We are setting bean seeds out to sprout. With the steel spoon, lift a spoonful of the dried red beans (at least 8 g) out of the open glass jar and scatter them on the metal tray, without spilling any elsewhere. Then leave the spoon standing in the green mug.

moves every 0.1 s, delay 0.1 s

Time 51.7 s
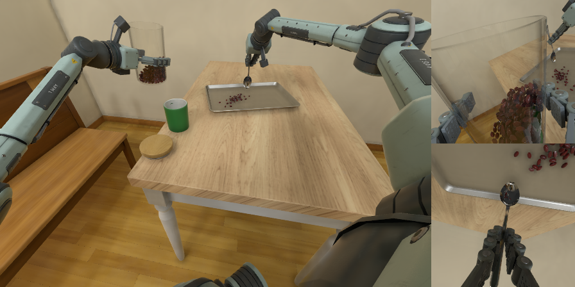C539 R536562466497568573400500496008e577521345 L449545417541526588588513455096e419553282

L544507481499505498500
L544507481499504498500
L544507481499504499500
L543507481499504499500
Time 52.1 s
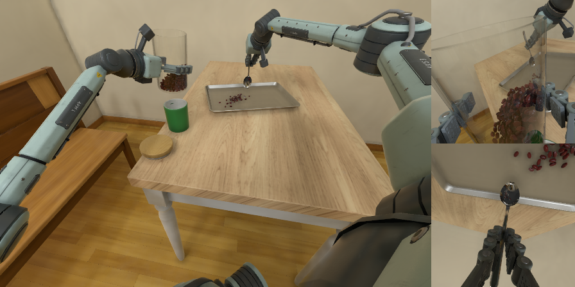C539 R536562466497568573400500496008e577521345 L471549408547526584586510449096e422564279

L543508481499504498500
L544508480499505498500
L544508481499505499500
L543509481499504499500
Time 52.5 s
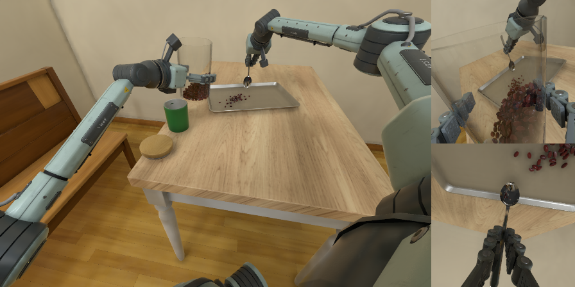C539 R536562466497568573400500496008e577521345 L488552401552526581583507445096e426569278

L543509481499504499500
R499499499 L543509481499504499500e514509499
R495495494 L543510481498504499500e510504500
R490490488500501501500 L543510480498504498500e513506499
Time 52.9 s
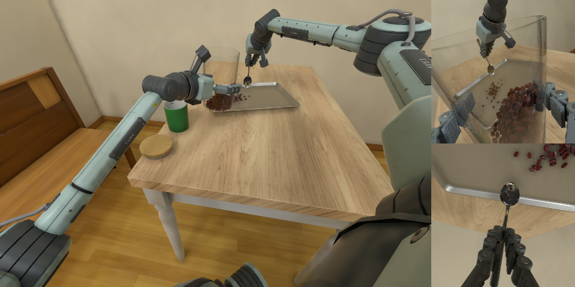C539 R536562466497568573400500497008e577521345 L507557392557526578580506440096e432574277

R482482479499502502500 L542510481499504498500e511504500
R475477472498503503500 L543510481499504499500e510501502
R470474467497503504500 L541511481499504499500e514504500
R468475465497503504500 L541511481499504499500e518506499
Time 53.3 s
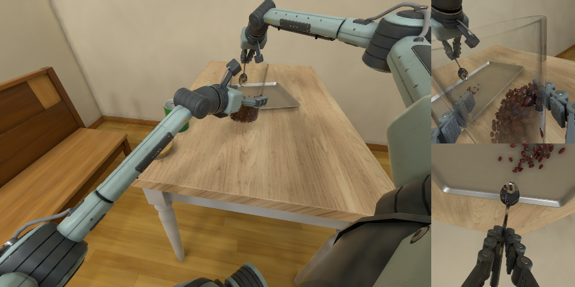C539 R529555458497569573400497499008e579518344 L526562384562526574576503435096e437576277

R467477464497504504500 L539511482499504499500e513500502
R467480464497504504500 L536510483499503499500e512499502
R466482463497503504500 L526507488499502499500
R465483462497503504500 L516504492499502500500
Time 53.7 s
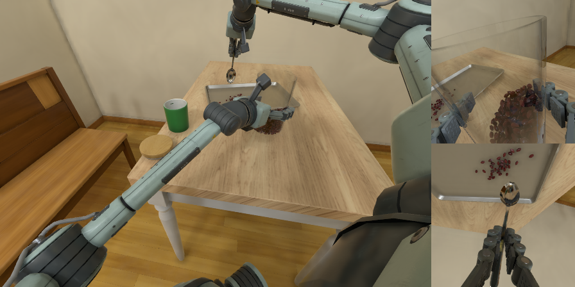C539 R515545442497571570401491505008e579514343 L544568376566526571573501432096e444578277

R465486462497503504500 L506501496
R464488461497503504500
R464491461496504504500
R463494460496504504500 L500498500
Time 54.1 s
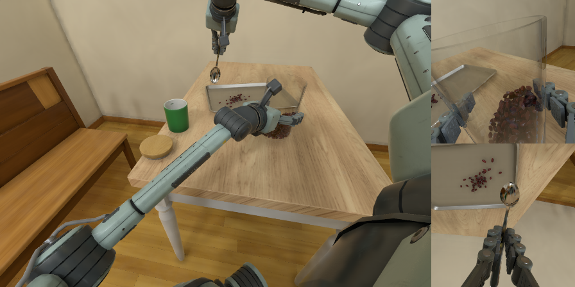C539 R499539425495574568402485510008e576511344 L548570374567526569572500430096e447579277

R463497460497504504500
R464499460497504504500e479489504
R465502462496503504500e479488503
R468502466497503504500e479493504
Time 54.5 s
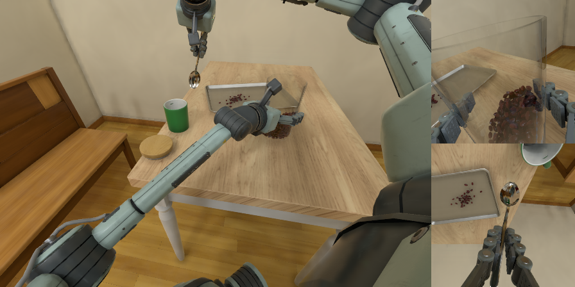C539 R483537407495576564404479517008e567507346 L548569375567526569572500430096e447578277

R476503474498502503500e483495503
R485503484499501502500e489498502 L500499499
R494501493
R499500498499500500500
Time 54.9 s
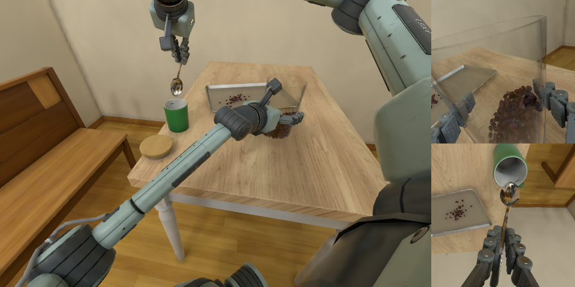C539 R473538396494578563405476521008e560504347 L548569374567526569572500430096e447578277

hold
hold
R499506499 L500502500
R498514499 L500507500
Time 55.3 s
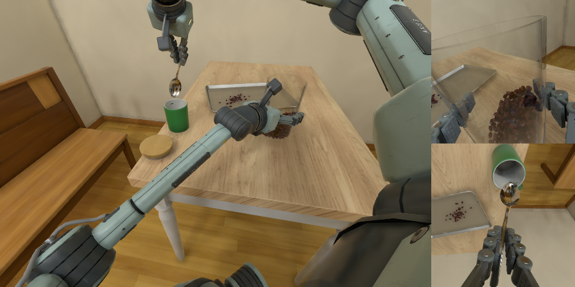C539 R472538396494578562405476521008e559504347 L548569374567526569572500430096e447578277

R498524499 L500513499
R498530499 L499516499
R499533498 L499516500
R499533499 L500513500
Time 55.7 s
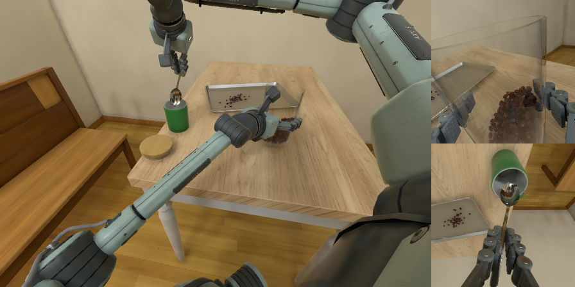C539 R471548395494578562405476521008e559508349 L548575374567526569572500430096e447581276

R501530500 L500509499
R502526500 L499506499
R503519501 L499503500
R502513501 L500501500
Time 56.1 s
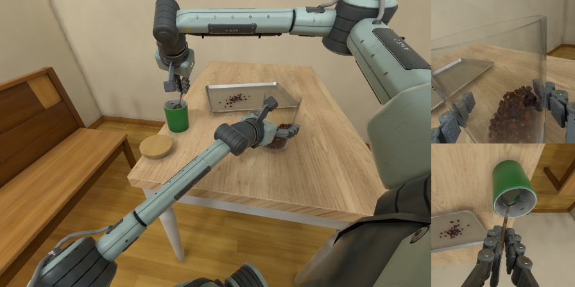C539 R472562395494578562405476521008e560513350 L548580374567526569572500430096e447583274

R501508500
R501504500 L500499499
R501502500
hold
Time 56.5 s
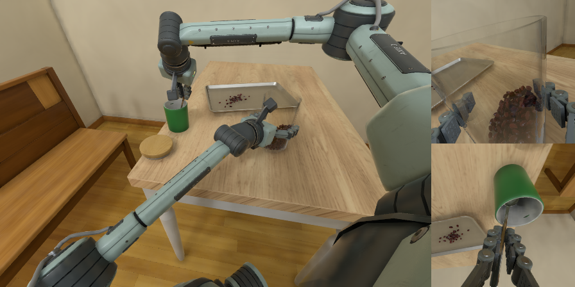C539 R473566396494578562405476521008e561515350 L548581374567526569572500430096e447583274

hold
hold
R499499500500500500540 L500500500500500500520
R499499500500500500540
R500499499500500500540
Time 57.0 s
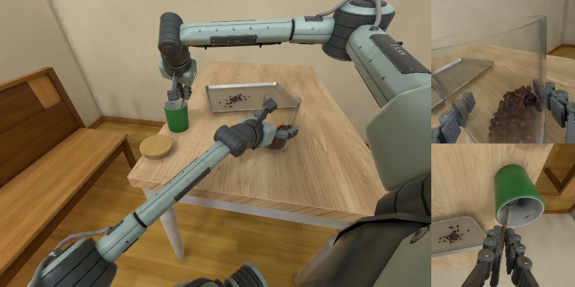C539 R472566396494578562405476521008e561515350 L548581374567526569572500430096e447583274

R500500499500500500540
R500500500500500500540
R500500500500500500540
R500500500500500500535
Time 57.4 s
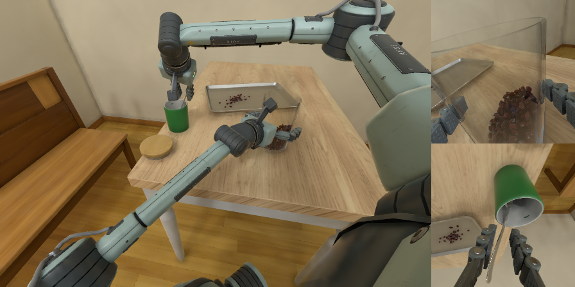C539 R472566396494578562405476521032e561515350 L548580374567526569572500430116e447583274

hold
hold
hold
hold
